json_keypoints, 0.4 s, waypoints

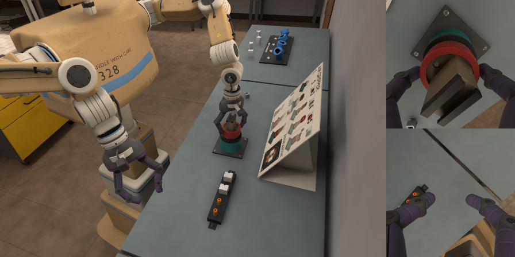R 453 -331 254, 41 -5 -91, -59 -77 -23, 39, tips 0 -28 146, 0 28 147. L 449 142 99, 0 0 -100, -61 -80 0, 69, tips 0 42 146, 0 -43 147. Base. Camera 788 -593 780, -44 63 -64, 85 52 -7
{"right": {"points": [403.5, -325.5, 363.5, 470.3, -308.0, 261.0, 435.2, -353.8, 247.4], "thumb": [0.0, -28.2, 146.1], "index": [0.0, 27.6, 146.6]}, "left": {"points": [449.2, 141.8, 219.5, 421.9, 106.3, 99.6, 475.7, 176.8, 99.3], "thumb": [0.0, 42.0, 145.8], "index": [0.0, -43.3, 146.5]}, "base": [0.0, 0.0, 0.000]}

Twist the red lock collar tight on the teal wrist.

{"right": {"points": [402.2, -325.0, 363.8, 469.8, -307.5, 261.8, 434.8, -353.3, 247.9], "index": [0.0, 27.9, 146.6]}, "left": {"points": [449.7, 143.2, 239.2, 417.7, 102.8, 119.6, 479.8, 182.9, 118.9], "thumb": [0.0, 50.2, 145.8], "index": [0.0, -48.2, 146.5]}, "base": [-0.5, -0.2, 0.001]}
